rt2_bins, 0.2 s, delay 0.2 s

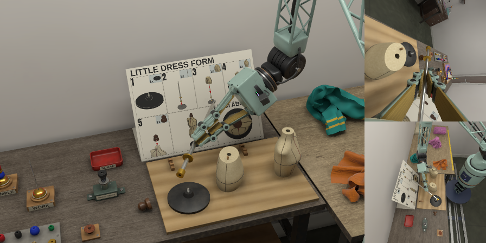R 669 -71 145, 33 81 -48, 51 27 81, 11. Camera -20 800 1009, 53 -61 -59, -77 -63 -4

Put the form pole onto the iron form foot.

0 125 138 138 112 85 172 254
